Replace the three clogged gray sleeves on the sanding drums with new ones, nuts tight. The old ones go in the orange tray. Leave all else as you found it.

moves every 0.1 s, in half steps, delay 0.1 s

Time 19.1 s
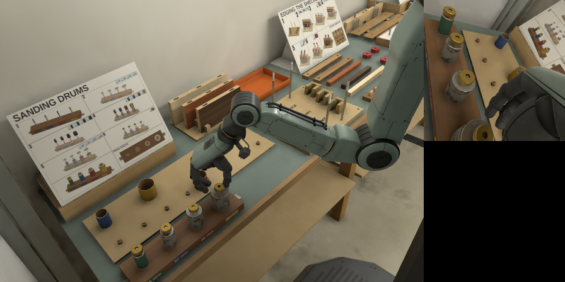C539 R483679422511599499401511507036t517525649i532584651m508577648r487551571e587649415

R467498498t503511498
R471498485t505511498
R481500473t507508499
R496500467t507504500
R512500470t505500501
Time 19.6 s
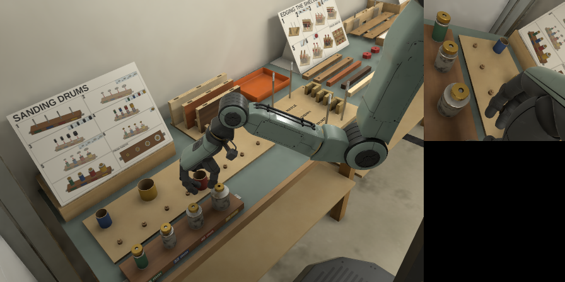C539 R476679420511599499401511507022t518540646i532584651m508577648r487551571e581648416

R522500478t504497501
R528502490t502494501
R531502502t500492501
R529502515t497490502
R521502526499500502500t495490502
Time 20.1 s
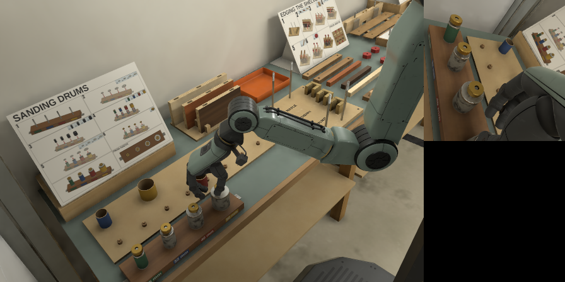C539 R482679416511599499401511507023t527538646i532584651m508577648r487551571e586649415

R523500520500500513500t492494501
R524496510502500521500t491500500
R518496504501500515500t495502500
Rt499502500i499499499m500501500r500498503
Rt501502500i499498499m500502501r500498505
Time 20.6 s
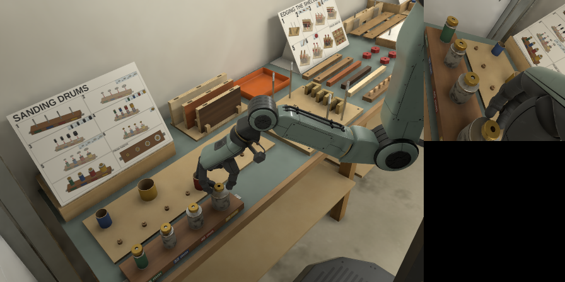C539 R487678419500600500400500507031t518530648i532584651m508577648r487551571e598649414

R498502499r500498505
Ri500499500m500502501r500499504
Ri500499500r500500503
Rt500503500i500497500m500498501r500500503
Rt500504500i500495500m500496500
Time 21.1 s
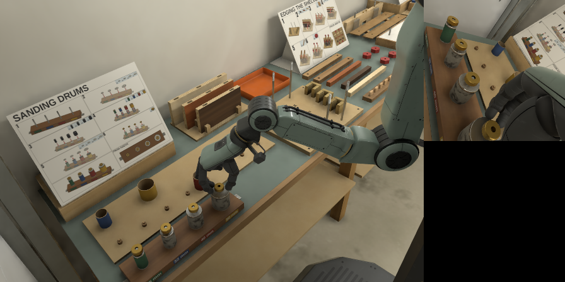C539 R487679419500600500400500507030t519532648i531582650m508580649r487549578e598649414

R500500500500498500500t500504500i500495500m500496500
Rt500504500i500495500m500495500
Rt500499500i500495500m500501500
R500500500t500500499i500499500m500499500
R500500500500498500500t501507498i499497498m500496498r500500499
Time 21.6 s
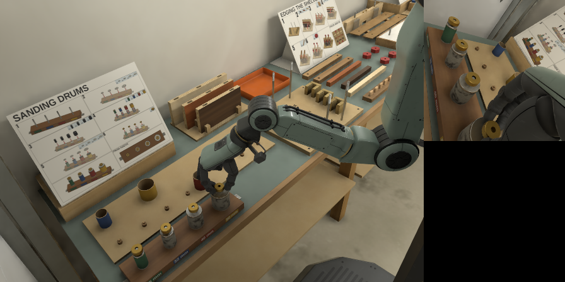C539 R487679419500600500400500506023t519534649i531575650m508576650r487549579e599649414

Rt501513497i499494498m500493498r500500496
R500500500500494500500t501513497
R500498500500486500500r500500496
R500498500500470500500i499494498r500500497
R500500500500452500500t501512497i498493498m500493497r500500497
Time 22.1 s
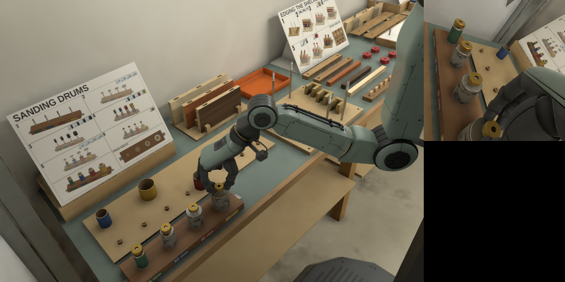C539 R487678419500600500400500497019t519537648i531575650m508575650r487549575e598649414

R499500502500440500500t501514497i498492498m500492497r500501497
R499498502500434500500t502516495i498492497r500501497
R499496502498446499500t502517495i499491497m499491496r500501497
R500496500498474499500r500501497
R500496500
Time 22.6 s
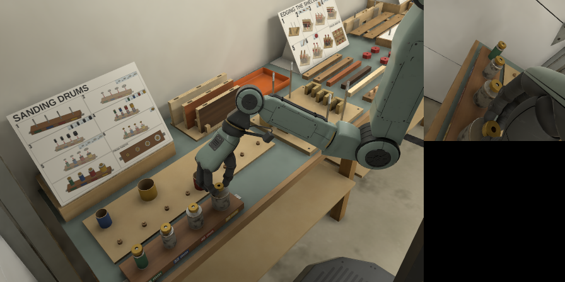C539 R487678419500600500414500449018t519537648i531574650m508575650r487550570e589649416

R500494500
Rm500492497r500501499
hold
hold
R501484503
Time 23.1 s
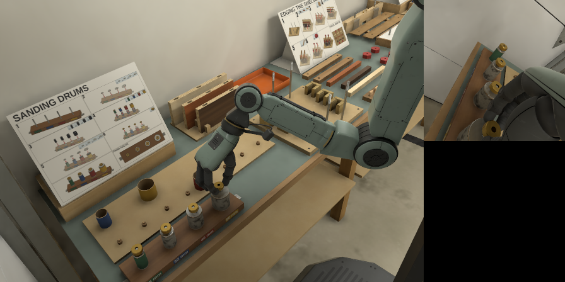C539 R487677419500600500414500449018t519537648i531574650m508575649r487551568e588649417

R503468511
R505470544
R509484576
R511492598
R510498606
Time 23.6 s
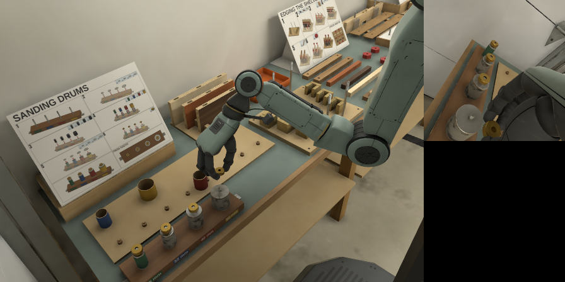C539 R489672431500600500414499449018t519537648i531574650m508575650r487551568e585649419

R511500609
R512504607
R510522593503502499500
R509542576
R505554544
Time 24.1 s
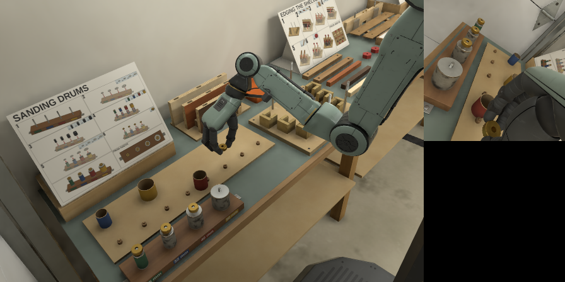C539 R492675459500600499414499449018t519537648i531574650m508575650r487551568e579647428

R501554515
R500552500
R501550498
R501546498
R500540500
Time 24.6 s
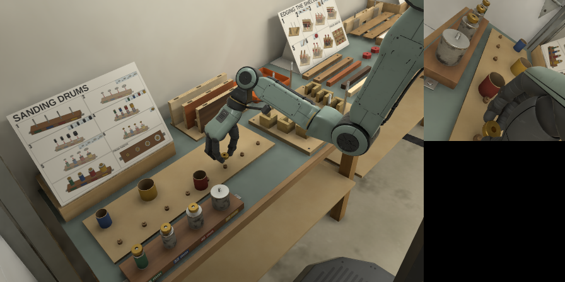C539 R492688463500600500414500449018t519537648i531574650m508575650r487551568e580647428

R500524500
hold
hold
hold
R496502499
